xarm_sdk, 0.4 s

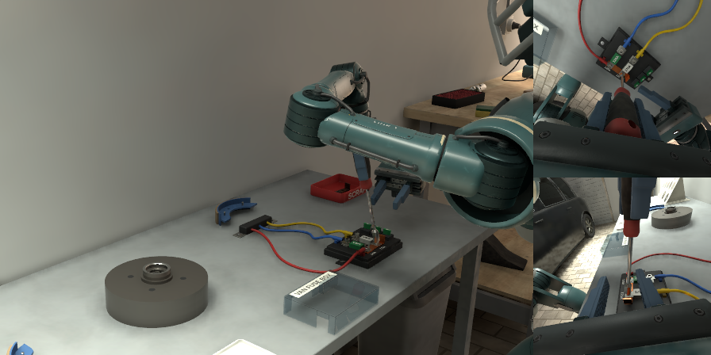R 385 -41 116, -17 94 -29, 98 18 1, 42. L 410 20 195, -20 -12 -97, 43 -90 2, 34. Base. Camera -339 1278 652, 60 -74 -31, -77 -64 2
right.set_servo_cartesian([385.3, -40.8, 115.7, 178.8, -73.1, 101.3])
right.set_gripper_position(325)
left.set_servo_cartesian([409.6, 20.5, 194.6, 178.7, 13.7, 25.2])
left.set_gripper_position(260)
base.move(0.0, 0.0, 0.0)

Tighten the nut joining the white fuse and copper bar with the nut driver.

right.set_servo_cartesian([378.4, -12.2, 106.8, 178.6, -73.1, 101.9])
left.set_servo_cartesian([393.0, 10.1, 197.5, 179.9, 7.9, 29.5])
left.set_gripper_position(0)
base.move(-0.1, 0.0, 0.0)
